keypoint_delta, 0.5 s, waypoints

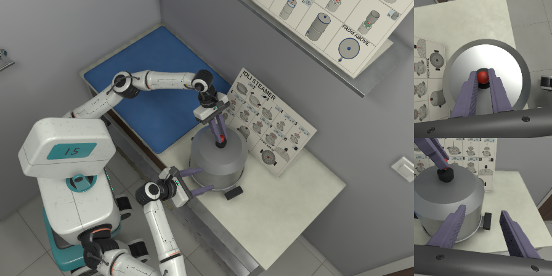R 68 1251 491, 70 57 42, 52 0 -86, 64. L 132 1248 662, 32 88 -35, -74 0 -68, 20. Base. Camera 2394, 5 88 46, 100 -6 0

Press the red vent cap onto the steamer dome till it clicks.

R500500500 L500509500515501513486501486 B500500500
